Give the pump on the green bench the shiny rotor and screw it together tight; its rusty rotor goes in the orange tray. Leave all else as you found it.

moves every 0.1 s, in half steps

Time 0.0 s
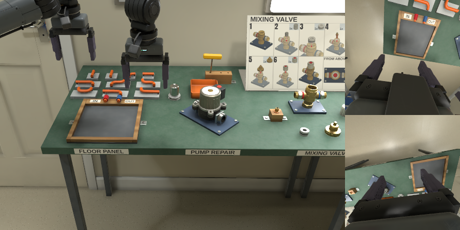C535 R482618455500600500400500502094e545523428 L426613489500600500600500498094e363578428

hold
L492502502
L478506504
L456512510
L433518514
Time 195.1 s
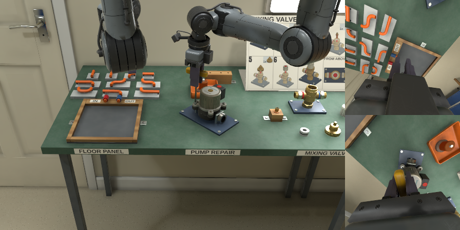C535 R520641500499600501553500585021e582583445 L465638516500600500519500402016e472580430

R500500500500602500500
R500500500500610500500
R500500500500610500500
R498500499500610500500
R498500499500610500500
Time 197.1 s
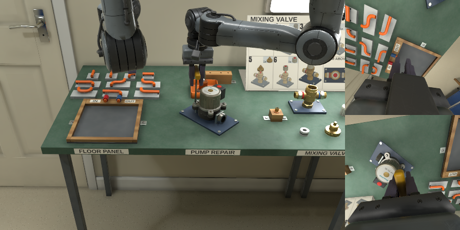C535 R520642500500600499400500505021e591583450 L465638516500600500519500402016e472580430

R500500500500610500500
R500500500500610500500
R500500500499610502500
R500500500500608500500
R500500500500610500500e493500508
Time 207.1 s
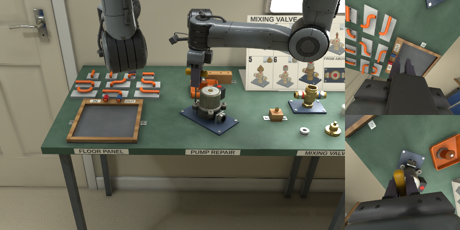C535 R520642500499600501530500595021e587583455 L465638516500600500519500402016e472580430

hold
R501500498500512500500
R501500498500520500500
R500500500500526500500e503500495
R500500500500530500500
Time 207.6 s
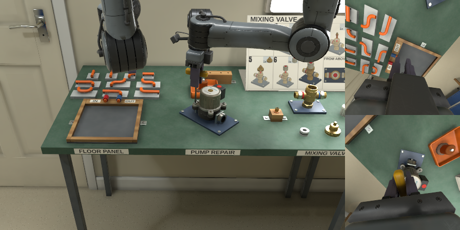C535 R520642500498600501542500591021e587583454 L465638516500600500519500402016e472580430

R501500498500526500500
R500500500498522499500
hold
R500500500500508500500
hold
R501500498500506500500
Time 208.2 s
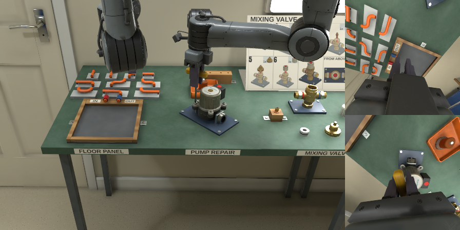C535 R520642500499600501551500586021e587583455 L465638516500600500519500402016e472580430

R501500498500508500500
R500500500500514500500e504502493
R500500500500520500500
R501500498500524500500
R500500500500522500500
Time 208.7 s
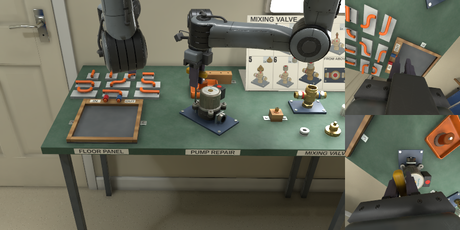C535 R520642500499600501560500580022e588583454 L465638516500600500519500402016e472580430

R500500500500516500504
hold
R499500497500506500500
hold
hold
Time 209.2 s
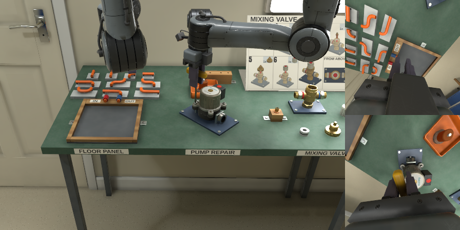C535 R520642500499600501564500577022e587583455 L465638516500600500519500402016e472580430

hold
hold
R501500498500490500500
R501500498500478500500
R500500500500478500500
R500500500500484500500
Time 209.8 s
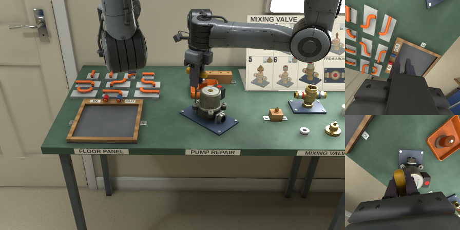C535 R520642500499600501553500585021e588583454 L465638516500600500519500402016e472580430

R500494500500490500504
R500486500
R499476502499496502500
R501470503
R504476514498494499500
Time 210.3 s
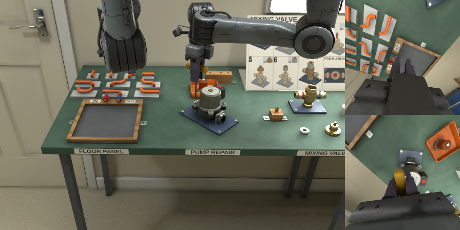C535 R521637500498600501548500588021e591583459 L465638516500600500519500402016e472580430

R508484527500490500500
R510492540500486500500
R515498544500484500500
R512500541500486500500
R508502527500490500500
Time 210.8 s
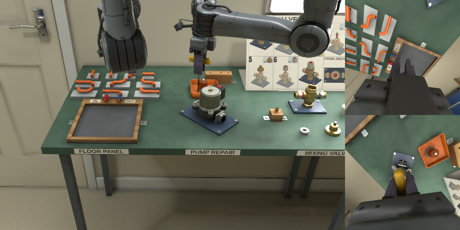C535 R524635511498600500537501593021e590583461 L465638516500600500519500402016e472580430

R504502514
hold
hold
hold
R500498500500498500500
R501498503
